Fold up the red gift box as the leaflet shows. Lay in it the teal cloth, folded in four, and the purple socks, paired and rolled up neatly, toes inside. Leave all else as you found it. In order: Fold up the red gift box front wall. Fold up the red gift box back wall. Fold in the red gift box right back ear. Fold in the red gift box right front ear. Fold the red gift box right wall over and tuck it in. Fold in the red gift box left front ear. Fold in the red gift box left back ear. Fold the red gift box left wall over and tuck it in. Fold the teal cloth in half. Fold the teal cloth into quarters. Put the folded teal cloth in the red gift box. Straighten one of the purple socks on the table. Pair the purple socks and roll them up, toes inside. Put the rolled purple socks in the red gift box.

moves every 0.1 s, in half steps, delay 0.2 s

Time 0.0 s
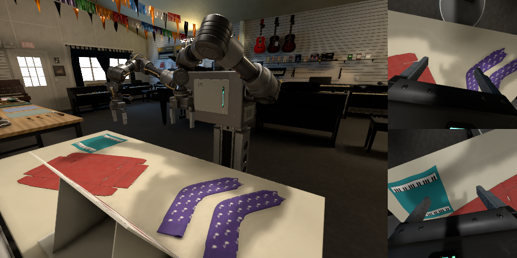C517 R382575529500600500577500436110e404484582 L486561457500600500577500436110e516476405

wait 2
R501500502
R502500504497500499500
R503502503
R504504505495498498500
R504504505495496498500e506510519
R505506506492496497500
R509506505492496497500
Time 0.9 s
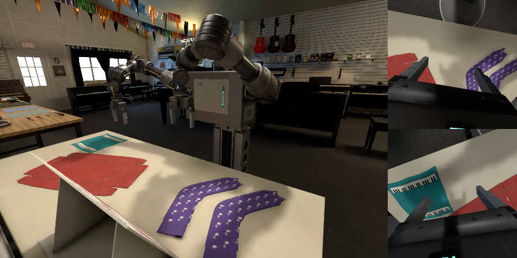C517 R383576530501600497577498437110e405487585 L486561457500600500577500436110e516476405

R511510504489496496500e509522529
R511512500488494497500e509524529
R514514496488492497500e507532530
R516516491485490496500
R518518487484486494500
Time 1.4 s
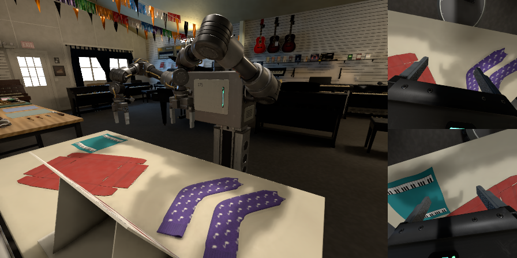C517 R385578530504599488580490441110e407493592 L486561457500600500577500436110e516476405

R521518479482484495500e503550525
R524518471480484496500e500556520
R527520463480482496500e496560515
R529518456479478496500e494560507
R532516448479474496500e490560502
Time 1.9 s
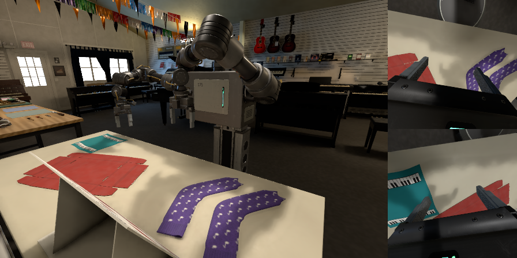C517 R390583525511596474586478454110e407506598 L486561457500600500577500436110e516476405

R534512439477470497500e485562491
R538510433477470497500e481556482
R541506426478468499500
R546504422478466499500
R548500421480464500500e471548456
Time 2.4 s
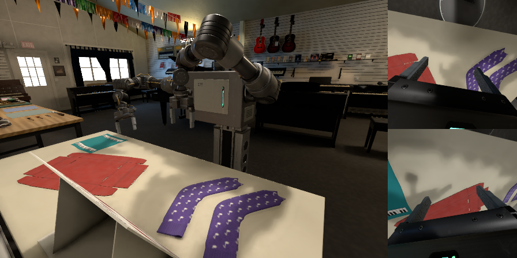C517 R399586511521589460593469481110e404521595 L486561457500600500577500436110e516476405

R551498420482464499500e469538446
R557494417485462500500e467522436
R562494424487462501500e465520428 L502500499
R564492427491462504500e463506418
R563492436495464504500e466496415
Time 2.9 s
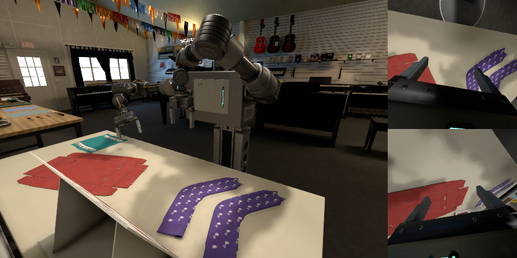C517 R412586490535582456594469517110e395530580 L486561457500600500577500436110e516476405

R558488443497464508500e470482415
R553486452499464512500e475472415
R546486461501464513500e476460414
R537486470505466515500e484452415
R528488479506468517500e490442424
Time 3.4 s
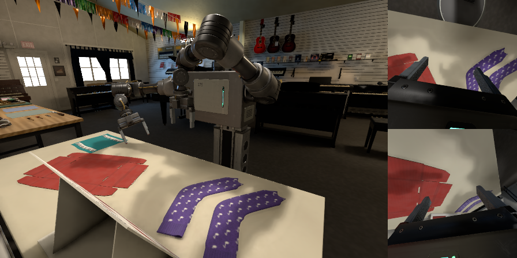C517 R426584476542584466585476547110e388525558 L486561457500600500577500436110e516476405

R520488486505470522500e496434429
R511486491508472523500e499428435
R503484497508476523500e507424442
R494484501508480523500e513424450
R489484505509482525500e515426456
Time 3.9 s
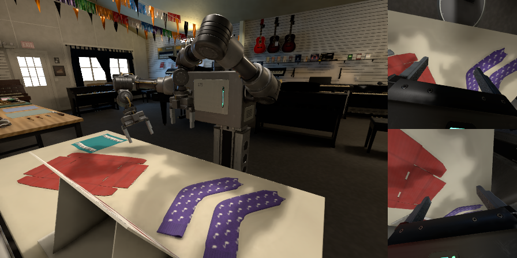C517 R432581471534592481573486567110e387508541 L486561457500600500577500436110e516476405

R484484507511484524500e519430459
R480482509510486522500e522432466
R478480510509490520500e523434474
R476482511507492521500e523440479
R476482511506492519500e522448481
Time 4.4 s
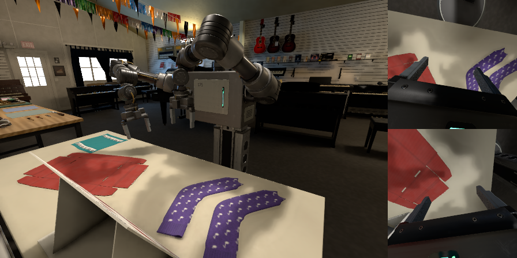C517 R428576473517598493564494577110e392490532 L486561457500600500577500436110e516476405

R478484510507494516500e520454486
R482484508506496513500e519462489
R485488507505498511500e515468493
R488490508503498507500e513476494
R492494506502498505500
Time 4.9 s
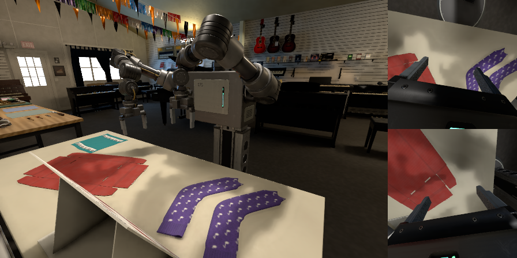C517 R423572475503600499560499580110e397479528 L486561457500600500577500436110e516476405

hold
hold
hold
B500500499
B499500494
B499500487
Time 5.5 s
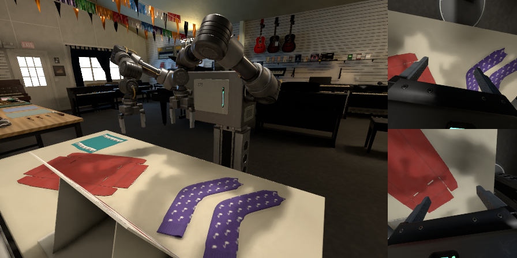C517 R421571476500600500560500580110e398478528 L486561457500600500577500436110e516476405

B498500479
R499498503 B497500472
B496500465
B495500457
R501500502 B494500450
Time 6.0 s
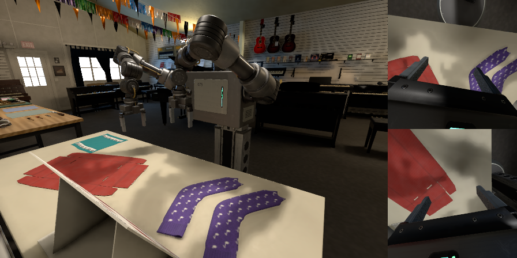C517 R420571485500600500565500576110e400478540 L483561461500600500573500431110e508476409

L499500503 B494500445
B493500440
B492500435
B492500429
B492501424
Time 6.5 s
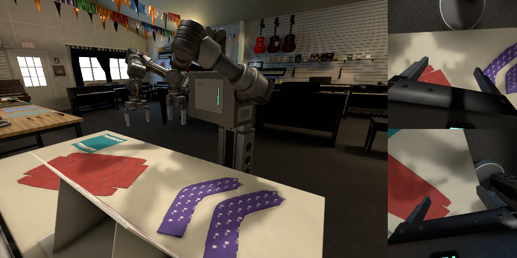C517 R419571511500600500578500563110e411478570 L476561476500600500559500419110e491476420

R501498502500502500500 B491501420
R501500502 B490501417
B490501415
B490501413
B490501410
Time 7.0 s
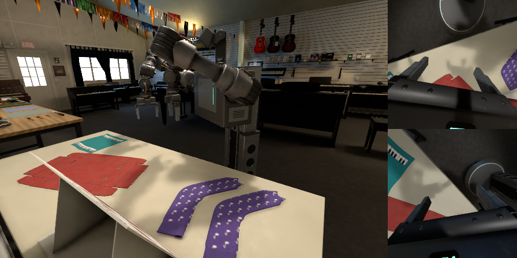C517 R427571548500600500592500538110e436478608 L472561499500600500534500406110e470476441

B490501411
B490501410
B490501411
R502498499 B490501411
B490501413
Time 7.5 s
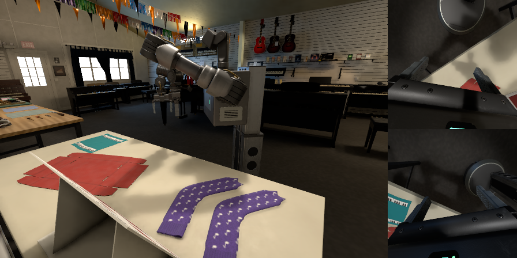C517 R450571589500600500600500504110e475478640 L476561527500600500500500400110e455476471

B491501417
B491501419
B491501423
B491501426
B492501431
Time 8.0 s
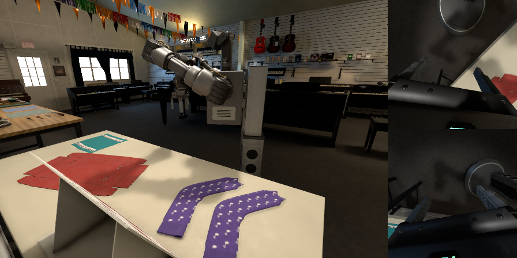C517 R477571614500600500597500477110e519478657 L486561547500600500473500404110e451476501

B493501437
B494501441
R497500499 B494501449
B495501455
R499500498 B496500462
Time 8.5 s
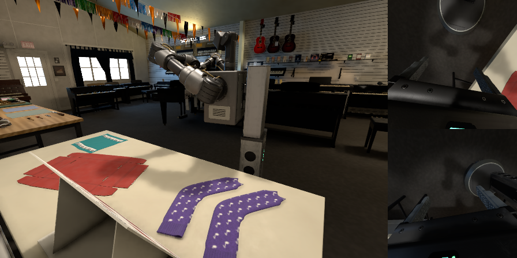C517 R505571629500600500590500455110e555478661 L498561562500600500451500413110e453476524

B497500468
R497500499 B497500475
B498500482
R497500497500498500500 L498500496 B499500490
B502500496
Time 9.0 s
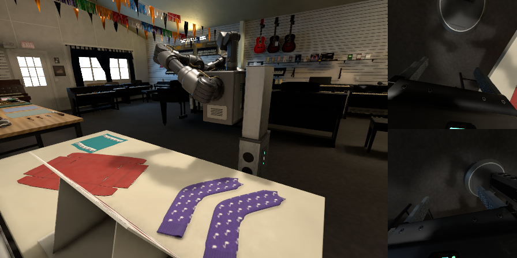C517 R520571634500600500584500445110e571478660 L506561568500600500441500419110e456476535

R497500499 L497500499 B509500500
B520500500
B531500499
B541500497
B551500497
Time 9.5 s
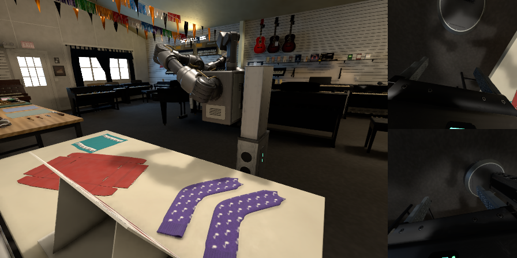C517 R518571636500600500584500445110e566478664 L502560571500600500441500419110e450476539

B559500498
B565500498
B569500498
R498500501 L498500501 B571500498
B571500499
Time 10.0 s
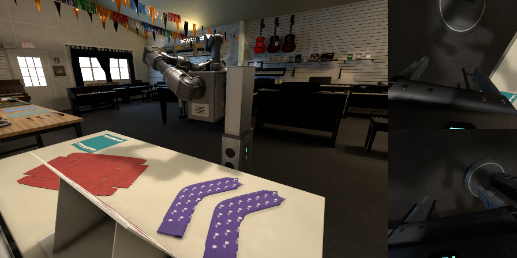C517 R495571654500600500583500445110e543478682 L479561588500600500440500420110e426476558

B569500499
B565500499
B560500499
B552500499
B543500499
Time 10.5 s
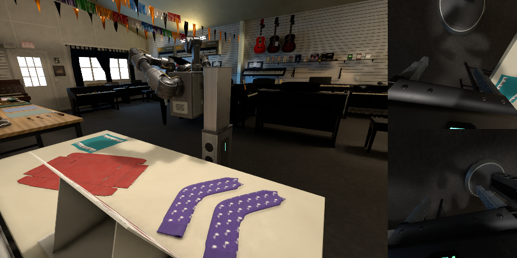C517 R467571675500600500583500444110e516478703 L451561610500600500440500420110e399476579

B534500500
B523500500
B511500500
B503500503
B500500509
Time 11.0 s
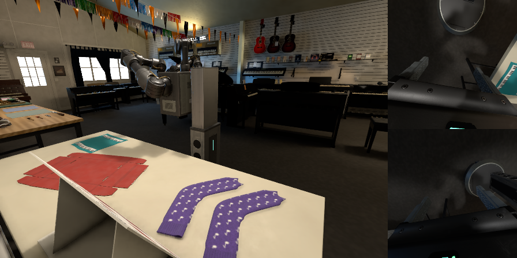C517 R453571686500600499583499444110e504478712 L436561621500600499440500420110e387476589

B501500517
B502500524
R494502501 B503500530
B504500535
B505500542
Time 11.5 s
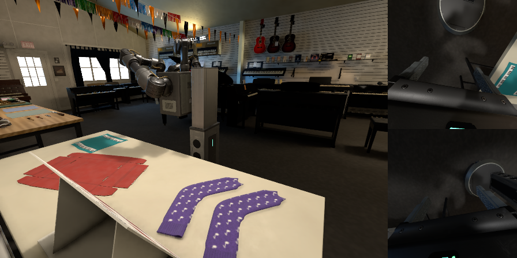C517 R447571685500600500585500448110e495478713 L434561619500600500444500417110e385476583

R501498497 B506500547
L499500498 B507500553
B507500558
R497500499 B508501563
B509501569
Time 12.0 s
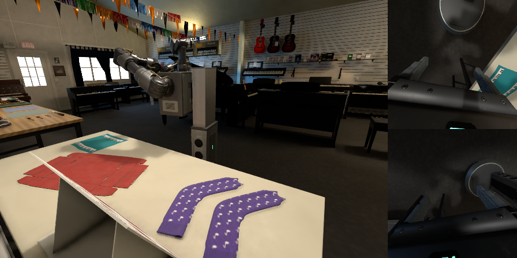C517 R426571677500600500593500463110e466478712 L424561609500600500458500409110e381476565

B509501572
L498500496 B509501575
R499500498 B510501580
B510501583
B510501586
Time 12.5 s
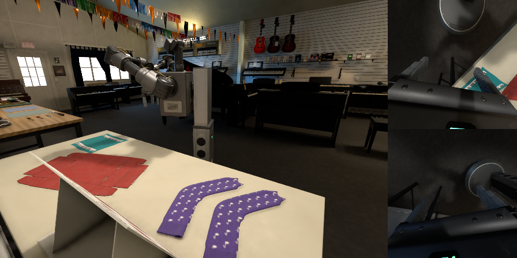C517 R396571658500600500599500487110e425478702 L411561592500600500482500402110e381476538

B511501587
B512501590
B511501589
B511501591
B511501589
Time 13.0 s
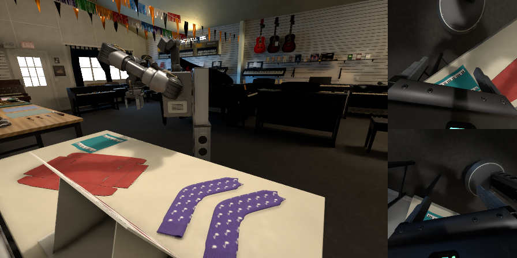C517 R368571626500600500598500518110e382478676 L403561568500600500513500401110e391476506

B511501590
B511501589
B511501587
B510501583
B510501581
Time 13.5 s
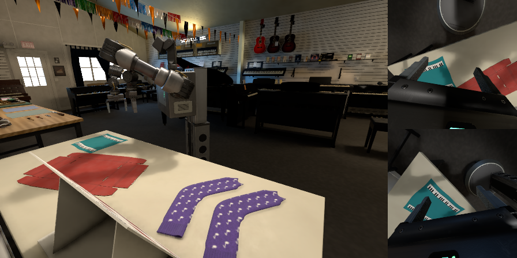C517 R351571585500600500587500548110e348478638 L402561542500600500544500410110e410476480

B509501578
B509501575
L500500500 B508501570
B508501565
B508501561
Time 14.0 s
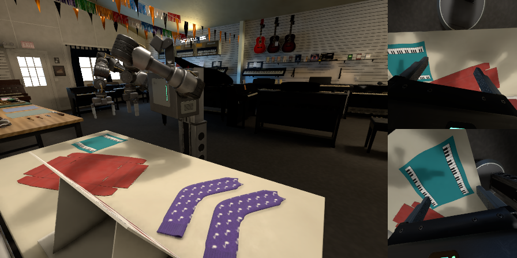C517 R347571547500600500571500571110e330478598 L408561519500600500567500426110e432476463

B507501556
R501500502 B506501549
B505501545
B505501538
B504501531
